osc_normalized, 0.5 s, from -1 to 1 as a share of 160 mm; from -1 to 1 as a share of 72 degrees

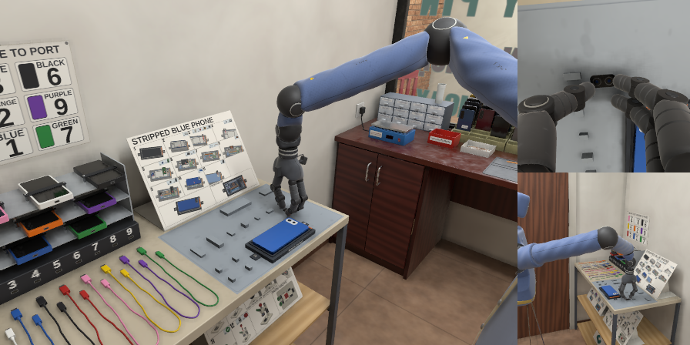R 822 -185 26, -1 0 -100, -100 2 1, 23, tips 0 -23 177, 15 22 178, -15 22 178. Base. Camera 84 557 636, 69 -58 -42, -65 -76 -1

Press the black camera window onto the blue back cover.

[-0.001, 0.002, -0.021, 0.000, 0.000, 0.000, 0.81, 0.000, 0.032, 0.001, 0.000, -0.025, -0.003, 0.000, -0.028, 0.000, 0.000, 0.000, 0.000]
